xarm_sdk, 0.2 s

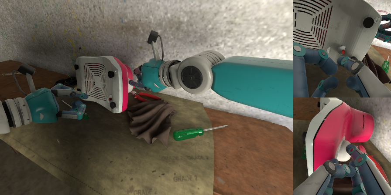R 502 243 156, 35 87 -34, 57 -49 -66, 0, tips 0 18 108, 18 0 130, 0 27 132, -18 0 131. L 389 349 118, 95 -27 -18, 7 -38 92, 3, tips 0 -1 123, 18 0 92, 0 -18 94, -18 0 94. Head 26 31. Camera 157 39 327, 77 37 -52, 44 -90 0
right.set_servo_cartesian([502.0, 243.5, 155.6, -117.6, -41.9, -2.9])
right.set_gripper_position(0)
right.move_thumb(0.0, 17.6, 108.5)
right.move_index(17.9, 0.0, 130.4)
right.move_middle(0.0, 26.5, 132.3)
right.move_ring(-17.9, 0.0, 130.6)
left.set_servo_cartesian([389.4, 348.7, 117.8, 101.1, -19.8, 70.4])
left.set_gripper_position(23)
left.move_thumb(0.0, -1.1, 123.0)
left.move_index(17.8, 0.0, 92.1)
left.move_middle(0.0, -18.0, 94.0)
left.move_ring(-17.8, 0.0, 94.2)
head.move(26.0, 31.5)

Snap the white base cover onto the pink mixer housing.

right.move_thumb(0.0, 19.1, 107.1)
right.move_index(18.3, 0.0, 130.8)
right.move_middle(0.0, 23.8, 132.2)
right.move_ring(-18.5, 0.0, 130.7)
left.set_servo_cartesian([389.8, 348.8, 117.5, 101.1, -19.8, 70.4])
left.set_gripper_position(39)
left.move_thumb(0.0, -0.1, 122.8)
left.move_index(18.9, 0.0, 91.3)
left.move_middle(0.0, -19.3, 91.7)
left.move_ring(-19.4, 0.0, 91.7)
